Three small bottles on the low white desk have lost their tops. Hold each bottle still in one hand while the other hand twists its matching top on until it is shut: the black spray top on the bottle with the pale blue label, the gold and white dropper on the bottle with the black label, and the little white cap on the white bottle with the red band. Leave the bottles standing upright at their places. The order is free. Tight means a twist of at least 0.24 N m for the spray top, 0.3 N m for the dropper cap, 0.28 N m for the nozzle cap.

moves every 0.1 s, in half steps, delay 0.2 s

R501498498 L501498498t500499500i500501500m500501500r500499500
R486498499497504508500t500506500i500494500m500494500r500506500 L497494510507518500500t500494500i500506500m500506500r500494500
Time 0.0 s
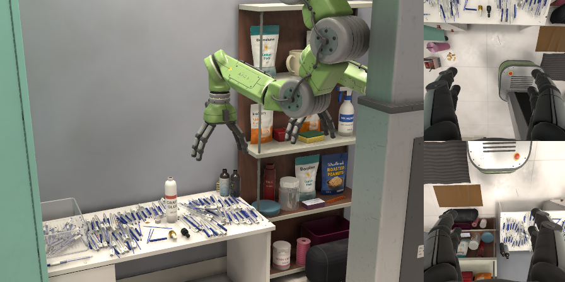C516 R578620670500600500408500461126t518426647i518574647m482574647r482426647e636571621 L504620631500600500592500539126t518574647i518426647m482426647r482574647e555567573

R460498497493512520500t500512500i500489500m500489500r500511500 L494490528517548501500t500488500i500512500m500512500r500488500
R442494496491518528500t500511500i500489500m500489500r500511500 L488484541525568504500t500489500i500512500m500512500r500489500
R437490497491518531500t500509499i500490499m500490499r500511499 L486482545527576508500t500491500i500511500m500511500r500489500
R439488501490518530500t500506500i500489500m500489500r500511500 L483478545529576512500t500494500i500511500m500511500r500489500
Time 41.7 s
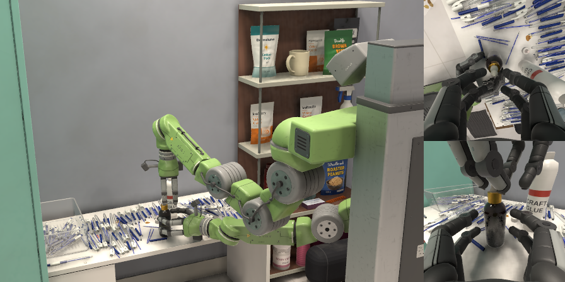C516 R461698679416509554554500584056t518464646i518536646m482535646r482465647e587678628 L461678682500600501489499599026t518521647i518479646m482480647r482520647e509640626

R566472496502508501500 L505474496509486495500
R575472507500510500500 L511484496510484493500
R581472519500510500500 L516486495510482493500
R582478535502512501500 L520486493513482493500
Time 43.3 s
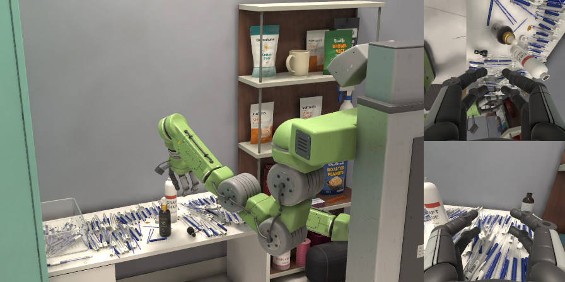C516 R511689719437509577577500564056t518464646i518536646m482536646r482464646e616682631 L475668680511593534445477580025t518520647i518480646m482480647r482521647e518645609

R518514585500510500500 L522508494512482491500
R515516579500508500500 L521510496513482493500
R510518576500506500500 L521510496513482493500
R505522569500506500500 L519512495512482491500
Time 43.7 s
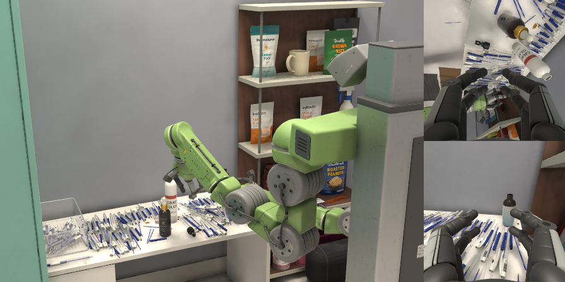C516 R518692742445509583583500556056t518464646i518536646m482536646r482464646e612681641 L480670679511588546431473567025t518520647i518480646m482480647r482521647e523651604

R501522561500506500500 L518510493510484493500
R499514537 L512506497506490495500
hold
hold
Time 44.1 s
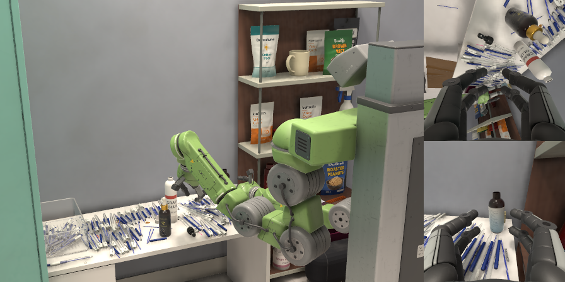C516 R519696756448508585585500552056t518464646i518536646m482536646r482464646e606681650 L484672678508583555422472555025t518520647i518480646m482480647r482521647e528659599

L501498498
hold
L500502500501498498500
L499510504505492496500e500518500
Re500500500 L499520512508486493500e501534498
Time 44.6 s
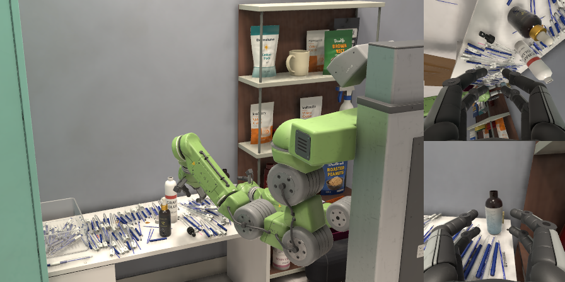C516 R519697758449509585586500552056t518464646i518536646m482536646r482464646e605680651 L485672678509583556420472554025t518520647i518480646m482480647r482521647e528659598

L497530518510478490500
R500496500 L494536521513470487500
L493544520517462485500
L493548515522458484500
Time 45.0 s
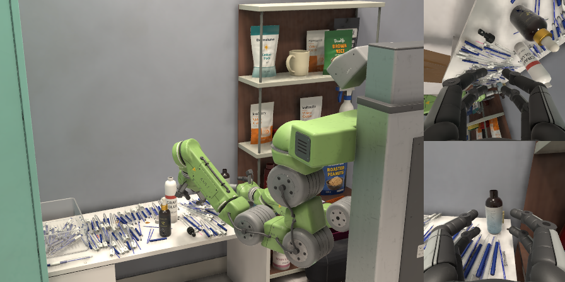C516 R519697758449509585586500552056t518464646i518536646m482536646r482464646e605680651 L484675680507580559416473547025t518520647i518480646m482480647r482521647e529665598

L495546509526456482500
L496542502529456482500
L498536493529456485500
L501528486530458488500
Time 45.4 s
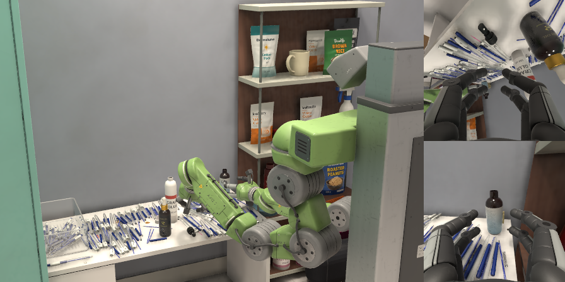C516 R518697758449509585586500552056t518464646i518536646m482536646r482464646e605680651 L482684684499572570404479520025t518520647i518480646m482480647r482521647e535674592

L503518480530462488500
L505508474529466489500
L505500471526472492500
L500496500500500500500
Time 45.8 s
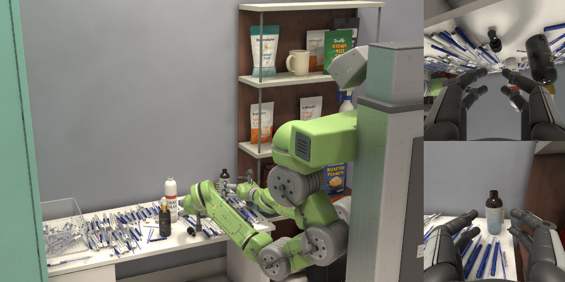C516 R518697758449509585586500552056t518464646i518536646m482536646r482464646e605680651 L481691682481555581402491483025t518520647i518480646m482480647r482521647e546683582

hold
hold
hold
hold
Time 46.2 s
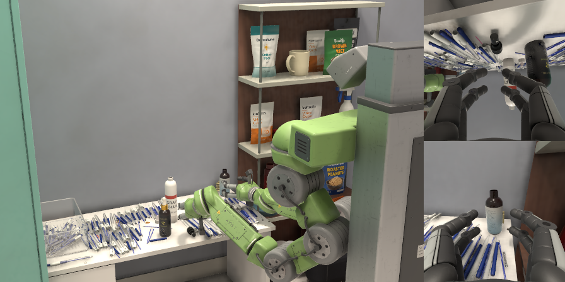C516 R518697758449509585586500552056t518464646i518536646m482536646r482464646e605680651 L481692681479553582403493479025t518520647i518480646m482480647r482521647e548683580

hold
Le498514503
hold
hold
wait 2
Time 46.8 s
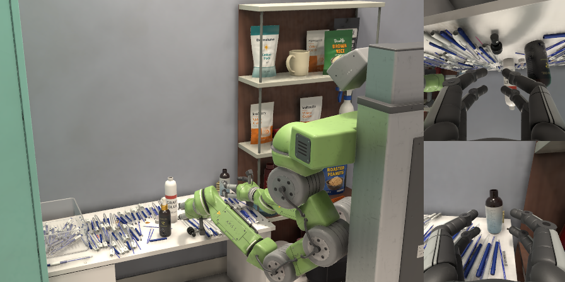C516 R519697758449509585586500552056t518464646i518536646m482536646r482464646e605681651 L481692681478553582403493479025t518520647i518480646m482480647r482521647e548685580

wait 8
R493500512
R485500526
R482500534
R481502531
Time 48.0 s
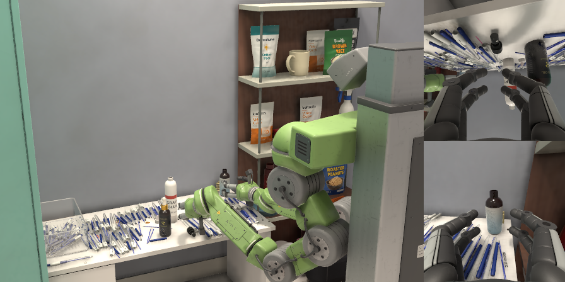C516 R518697759449509585586500552056t518464646i518536646m482536646r482464646e605681652 L481692681478553582403493479025t518520647i518480646m482480647r482521647e548685580

R485502526
R489500521
R491500518
R491498515
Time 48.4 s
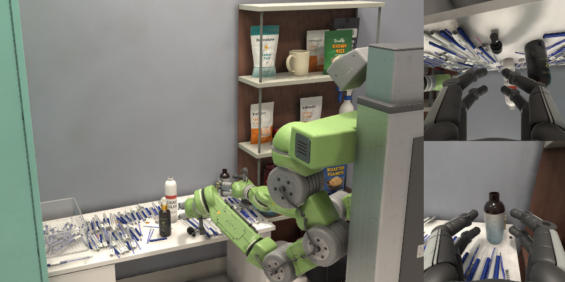C516 R514698765449508585586500552056t518464646i518536646m482536646r482464646e600678658 L481692681478553582403493479025t518520647i518480646m482480647r482521647e548685580

R495498509
hold
hold
hold
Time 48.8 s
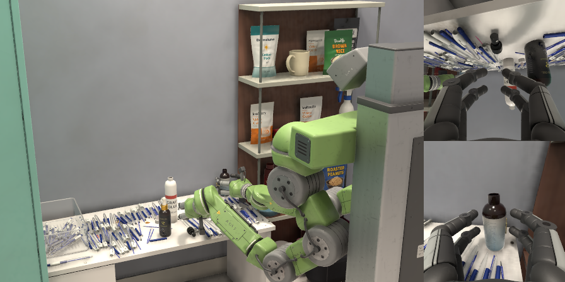C516 R512698769449508585586500552056t518464646i518536646m482536646r482464646e597676661 L481692681479553582403493479025t518520647i518480646m482480647r482521647e548685580

Rt500503500i500497500m500498500r500503500
Rt500505500i500495500m500495500r500505500
hold
Rt500505500i500495500m500495500r500505500
Rt500505500i500495500m500495500r500505500
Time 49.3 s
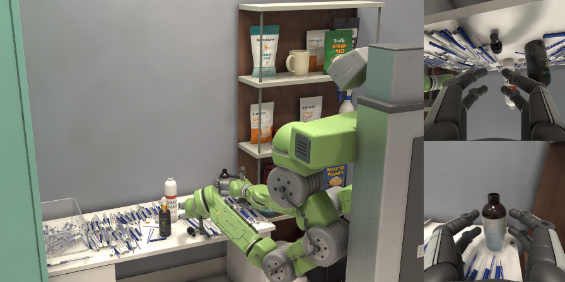C516 R512698769449509585586500552049t518467646i518533646m482533646r482467647e597676661 L481692681479553582403493479025t518520647i518480646m482480647r482521647e548685580

Rr500505500
Rt500504500i500496500m500496500r500505500
Rt500504500i500496500m500496500r500505500
Rt500505499i500491498m500491498r500509498
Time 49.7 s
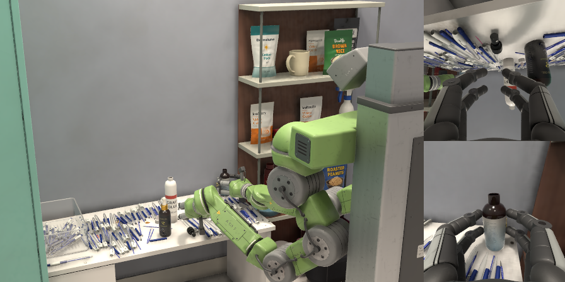C516 R512698769449509585586500552040t518473646i518528646m482528646r482472647e597676661 L481692681479553582403493479025t518520647i518480646m482480647r482521647e548685580

Rt500519493i500472489m500472489r500528489
Rt500531485i500456477m500456477r500543476
Rt500534483i500453473m500453473r500547472
hold
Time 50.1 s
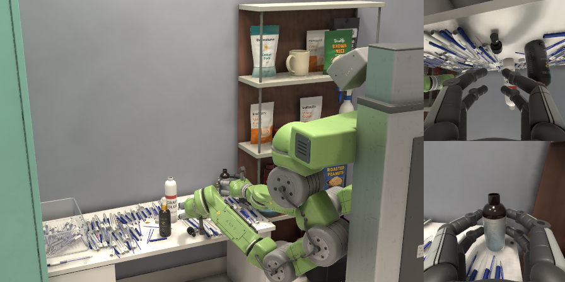C516 R512698769449509585586500552035t518475646i518526646m482526646r482475646e597676661 L481692681479553582403493479025t518520647i518480646m482480647r482521647e548685580

Rr500545474
Rt500532484
hold
hold
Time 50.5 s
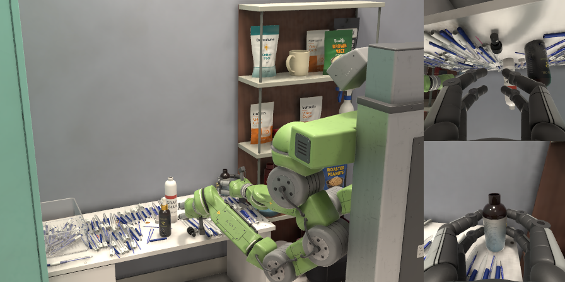C516 R512698769449509585586500552034t518476645i518526646m482526646r482476645e597676661 L481692681479553582403493479025t518520647i518480646m482480647r482521647e548685580

hold
R501496498
R501490498
R502480497
R504470495
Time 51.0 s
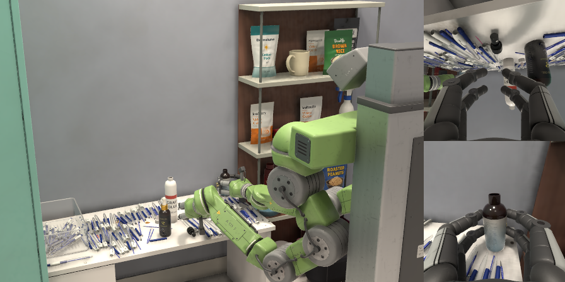C516 R512698769449509585586500552034t518476645i518526646m482526646r482476645e597676661 L481692681479553582403493479025t518520647i518480646m482480647r482521647e548685580

R505468491
R505466481
R507468468
R509468452500498500500
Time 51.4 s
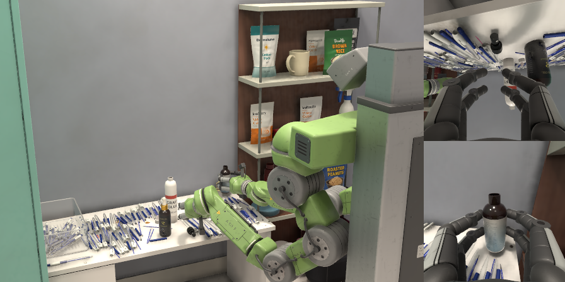C516 R512693768449509585586500552034t518476645i518526646m482526646r482476645e598674660 L481692681479553582402493479025t518520647i518480646m482480647r482521647e548685580

R510468437502496501500
R508472428
R506476426500498503500
R502482426499496502500
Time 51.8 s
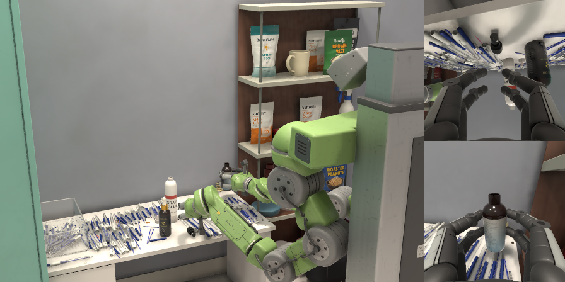C516 R514688759447509585585500553034t518476645i518526646m482526646r482476645e602673653 L481692681479553582402493479025t518520647i518480646m482480647r482521647e548685580

R498484428500494500500e526510457
R494488425502494501500
R491490423502494501500
R488492417502494501500
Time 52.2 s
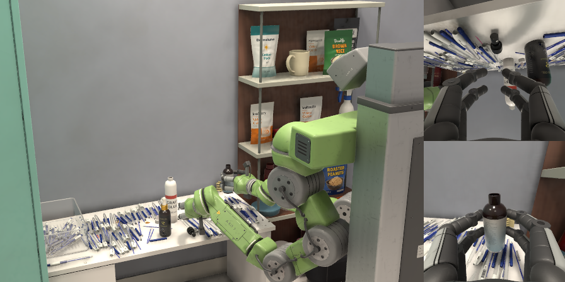C516 R514684743445509583583500555034t518476645i518526646m482526646r482476645e608674643 L481692681479553582402493479025t518520647i518480646m482480647r482521647e548685580

R483492414502494501500
R480494411500494500500
R479494416500494500500
R487496445
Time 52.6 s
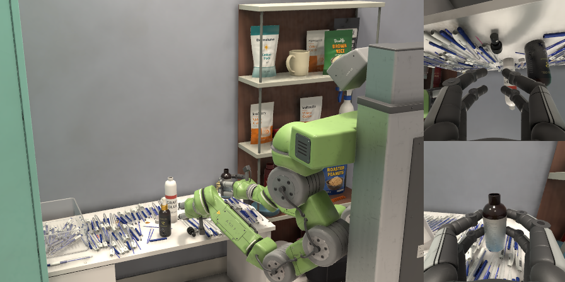C516 R512683727442509581581500559034t518476645i518526646m482526646r482476645e613677634 L481692681479553582402493479025t518520647i518480646m482480647r482521647e548685580

hold
R500496497
hold
R500498500
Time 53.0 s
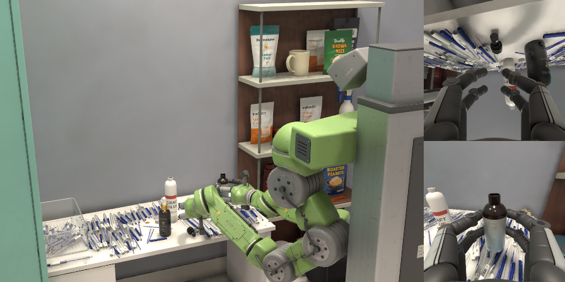C516 R509683715440509579580500561034t518476645i518526646m482526646r482476645e615678629 L481692681479553582402493479025t518520647i518480646m482480647r482521647e548685580

hold
Re500498500 Le502494497
hold
hold
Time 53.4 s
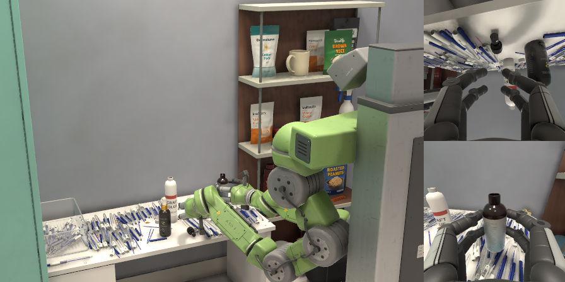C516 R508683715440509579580500561034t518476645i518526646m482526646r482476645e614678630 L481692681479553582403493479025t518520647i518480646m482480647r482521647e548685580

hold
hold
hold
L502498501
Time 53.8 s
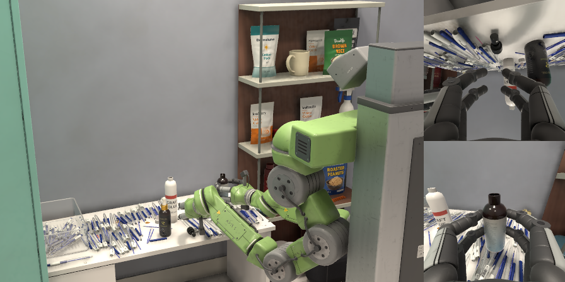C516 R508683715440509579580500561034t518476645i518526646m482526646r482476645e615678630 L481692681479553582403493479025t518520647i518480646m482480647r482521647e548684580

L497498510500496497500
L491498521499490494500
L487496530499486494500
L486498532498484493500
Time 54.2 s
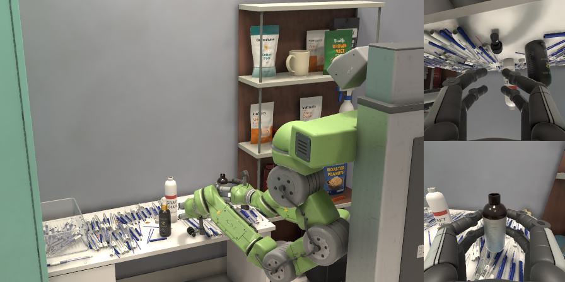C516 R508683715440509579580500561034t518476645i518526646m482526646r482476645e614678630 L481692682478553582403494478025t518520647i518480646m482480647r482521647e547684581

L487498530498486493500
L489496527499488494500
L493496515500492497500
L498498506
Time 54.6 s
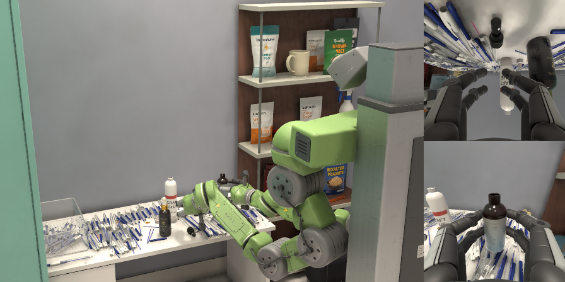C516 R508683715440509579580500561034t518476645i518526646m482526646r482476645e614677630 L478692688473555579405499468025t518520647i518480646m482480647r482521647e544683585

hold
hold
Le499508502
hold
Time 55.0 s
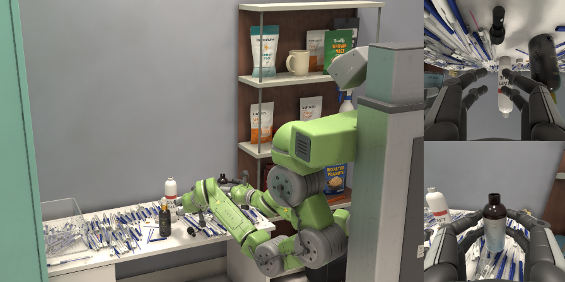C516 R508683715440509579580500561034t518476645i518526646m482526646r482476645e614677629 L477692691471556578406500465025t518520647i518480646m482480647r482521647e543683587

hold
hold
hold
hold
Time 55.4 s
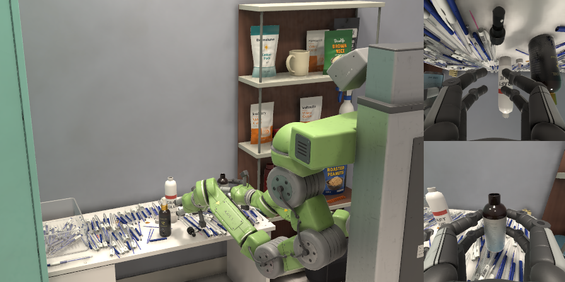C516 R508683715440509579580500561034t518476645i518526646m482526646r482476645e615678630 L477692691471556578406500465025t518520647i518480646m482480647r482521647e542684587

hold
hold
hold
hold
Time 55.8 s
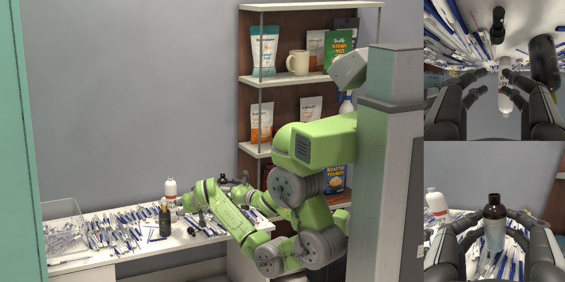C516 R508683715440509579580500561034t518476645i518526646m482526646r482476645e615678630 L477692691471556578406500465025t518520647i518480646m482480647r482521647e542683587

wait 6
R501500498e500496500 Le501494498
Re500492500 L501500498e502488497
Re500488500 Le506484495
Re500486500 Le506482495
Re500486500 Le505482496
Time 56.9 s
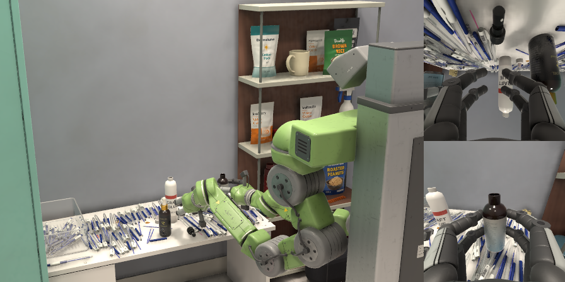C516 R508683715440509579580500561034t518476645i518526646m482526646r482476645e615677629 L477692690471556578406500465025t518520647i518480646m482480647r482521647e543682587

Rt500532485i500453473m500453473r500545476e500490500 Le504486498
Re499494502 Le504490498
Re499494502 Le503494500
Le502488497
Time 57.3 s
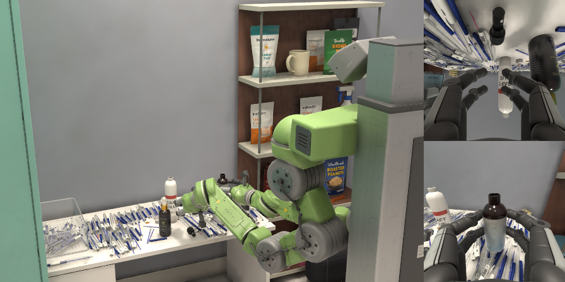C516 R508683715440509579580500561034t518476645i518526646m482526646r482476645e614675630 L477692690471556578406500465025t518520647i518480646m482480647r482521647e544679586

hold
hold
hold
hold
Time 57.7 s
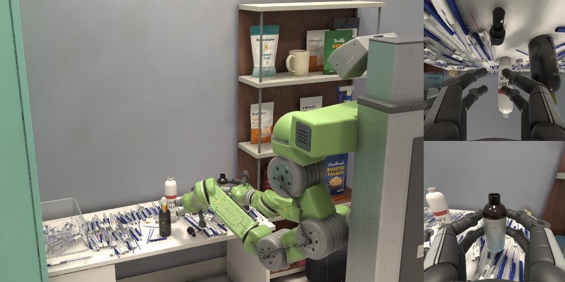C516 R508683715440509579580500561034t518476645i518526646m482526646r482476646e614673630 L477692690471556578406500465025t518520647i518480646m482480647r482521647e544677586

hold
hold
hold
hold
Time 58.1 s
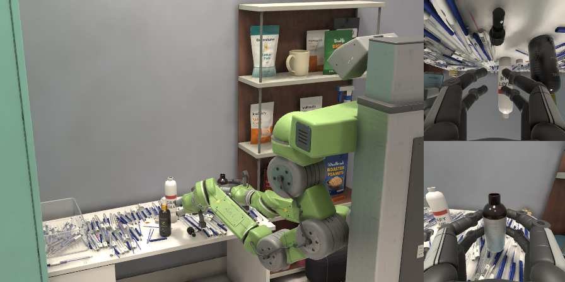C516 R508683715440509579580500561034t518476645i518526646m482526646r482476646e614673630 L477692690471556578406500465025t518520647i518480646m482480647r482521647e544677586

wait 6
R501496498 L501496498
R501486498e500488500 L501486498e500488500
R501472498e500472500 L500472500e500474500
R502456501e499460502 L502456501e499460502
R503446500e500454500 L503446500e499454502
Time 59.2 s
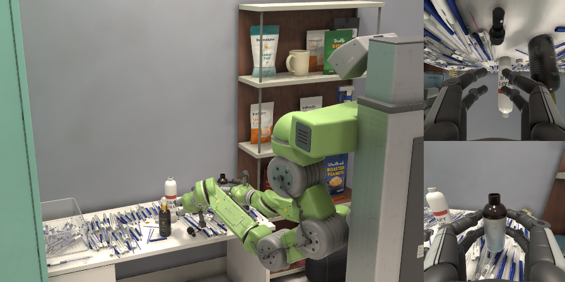C516 R508683715440509579580500561034t518476645i518526646m482526646r482476646e614673629 L477691690471556578406500465025t518520647i518480646m482480647r482521647e544676586

R503442500e500450500 L501442498e499452502
R501446498e500448500 L501446498e499452502
R500450500e499450502 L500450500e499452502
R500448500e499452502 L503450500e500452500
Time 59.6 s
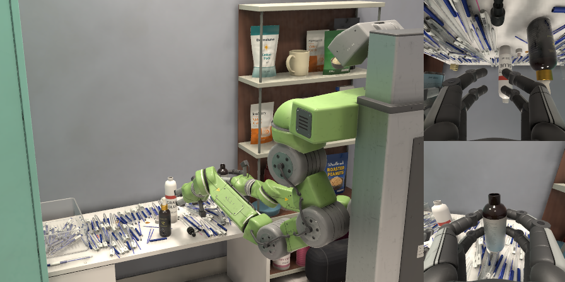C516 R509672715440509579580500561034t518476645i518526646m482526646r482476646e615663629 L477681690471556578406500465025t518520647i518480646m482480647r482521647e544667586

R501450498e500452500 L503450500e500452500
R501452498e500454500 L501452498e500452500
R501454498e500454500 L500452500e499454502
R503452500e500454500 L501454498e500454500
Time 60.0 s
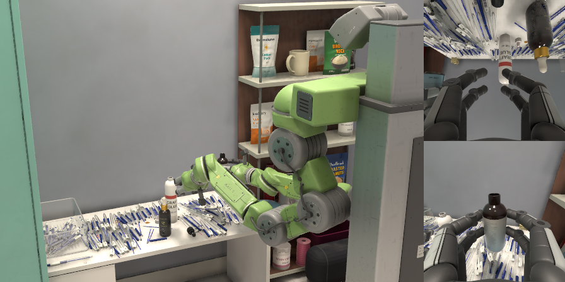C516 R508662715440509579580500561034t518476645i518526646m482526646r482476646e614653630 L477671690471556578406500465025t518520647i518480646m482480647r482521647e544657586

R503456500e500456500 L503456500e500454500
R503466500e499462502 L501466498e501458498
R501482498e499478502 L500480500e500474500
hold
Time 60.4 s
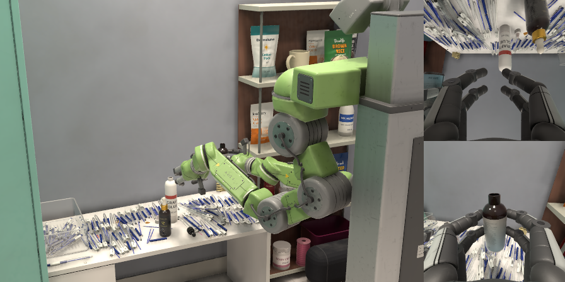C516 R508654715440509579580500561034t518476645i518526646m482526646r482476646e615644629 L477663690471556578406500465025t518520647i518480646m482480647r482521647e544648586

hold
L503496500
hold
hold
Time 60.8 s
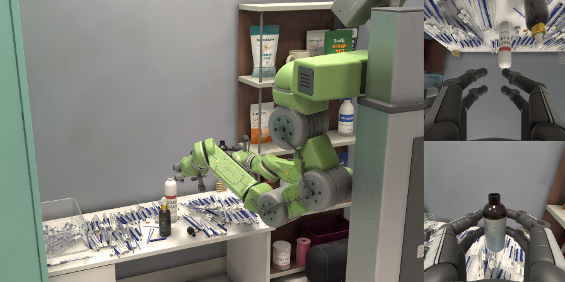C516 R508651715440509579580500561034t518476645i518526646m482526646r482476646e614641629 L476660690471556578406500465025t518520647i518480646m482480647r482521647e544644586

R503506500 L501516498
R504524498 L500544500502500501500
R504536498 L500564500504500501500
R504540498 L500570500
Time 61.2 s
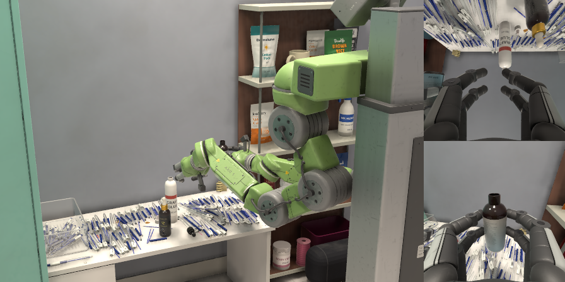C516 R509651715440509579580500561034t518476645i518526646m482526646r482476646e615641629 L477661690471556578406500465025t518520647i518480646m482480647r482521647e544645585

R504538498 L501568498503500502500
R505540496 L501566498503500502500
R505540496 L505568494506500502500
R505540496 L504570488512498504500
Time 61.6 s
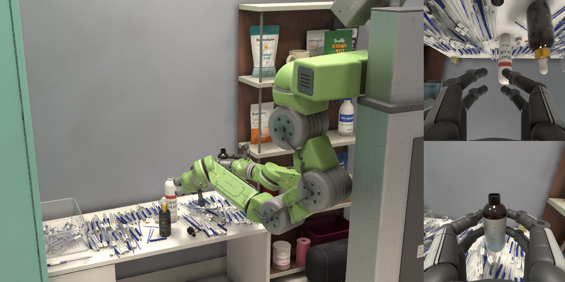C516 R509660715440509579580500561034t518476645i518526646m482526646r482476646e615645629 L476675691471554579406500465025t518520647i518480646m482480647r482521647e546649584

R505538496 L507568480514498505500
R505540496500498500500 L509560475515500507500
R502540497 L511548473514500505500
R504540498 L509536472512500504500
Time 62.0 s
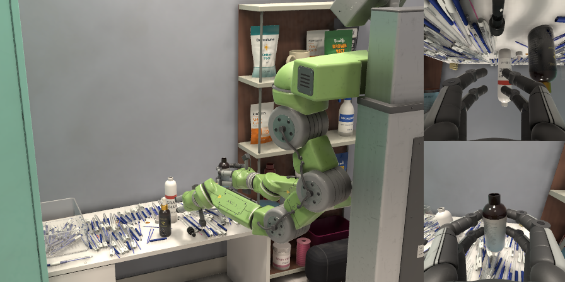C516 R510668714440509579580500561034t518476645i518526646m482526646r482476646e615650629 L477689689469548582406500465025t518520647i518480646m482480647r482521647e548654580

R505540496 L510524470509500505500
R505540496 L514516468508500503500
R504528498 L511508476506500502500
L506502489
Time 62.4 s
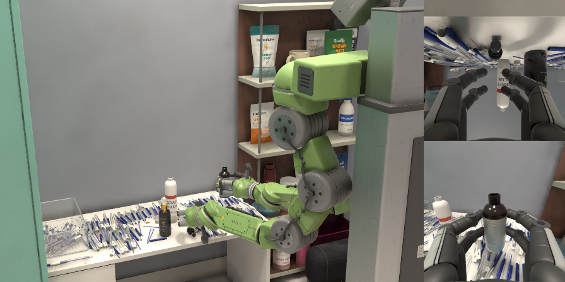C516 R510677714439509579579500561034t518476645i518526646m482526646r482476646e615654629 L479697683468540586406500465025t518520647i518480646m482480647r482521647e553659576

hold
hold
R501500498 L501498498t500499500m500501500r500499500
L501504498t500498499i500502499m500503499r500496499
